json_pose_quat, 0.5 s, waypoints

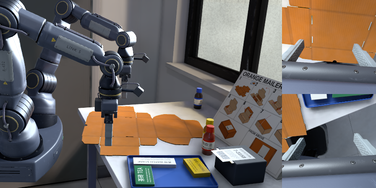R 378 -295 920, 0 0 -100, 0 -100 0, 110. L 432 107 945, 0 0 -100, 0 -100 0, 110. Base. Camera 389 -1244 1328, 8 96 -28, 100 -7 5
{"right": {"position": [0.378, -0.295, 0.920], "rotation": [0.001, -1.000, 0.001, 0.001], "gripper": 0.110}, "left": {"position": [0.432, 0.107, 0.945], "rotation": [0.000, -1.000, 0.000, 0.001], "gripper": 0.110}, "base": [0.000, 0.000, 0.000]}

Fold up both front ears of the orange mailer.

{"right": {"position": [0.349, -0.198, 0.886], "rotation": [0.016, -1.000, 0.021, 0.000], "gripper": 0.097}, "left": {"position": [0.381, 0.153, 0.899], "rotation": [-0.011, -1.000, -0.015, 0.001], "gripper": 0.100}}
